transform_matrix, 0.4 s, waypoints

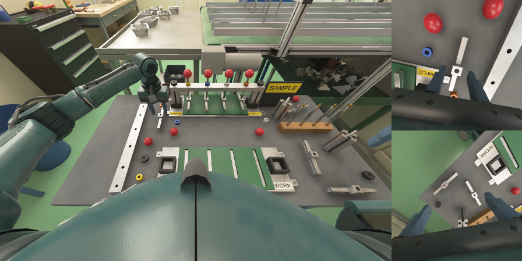R 241 -461 230, 0 1 -100, 48 88 1, 110. L 539 165 67, 1 1 -100, -2 100 0, 44. Base. Head 0 52. Camera 105 0 477, 62 0 -78, 0 -100 0
right matrix: -0.876 0.483 0.003 0.241 0.483 0.876 0.006 -0.461 0.000 0.007 -1.000 0.230; gripper: 0.110
left matrix: -1.000 -0.020 0.008 0.539 -0.020 1.000 0.005 0.165 -0.008 0.005 -1.000 0.067; gripper: 0.044
base: 0.000 0.000 0.000
head: 0.000 0.899

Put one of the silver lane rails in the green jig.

right matrix: -0.876 0.482 0.003 0.242 0.482 0.876 0.005 -0.461 -0.001 0.006 -1.000 0.230
left matrix: -1.000 -0.006 0.009 0.541 -0.006 1.000 0.005 0.166 -0.009 0.005 -1.000 0.032
